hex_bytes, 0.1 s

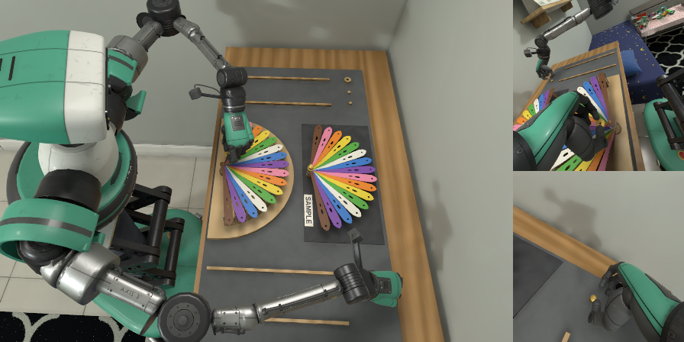R 291 934 249, 0 97 22, 100 1 -4, 13, tips 17 27 106, 17 67 108, 6 43 74, -10 40 66, -21 39 60. L -85 869 589, -20 98 -7, -34 0 94, 4, tips 18 -32 107, 18 -59 108, 6 -44 68, -10 -41 60, -21 -40 55. Base. Camera 1768, -1 85 53, 100 1 0

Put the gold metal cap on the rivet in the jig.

800800800800800800DC580080080080080080080080080080080080080080080080F7FE805800800800FC5800800800800800800800800800800800800800800800800800800
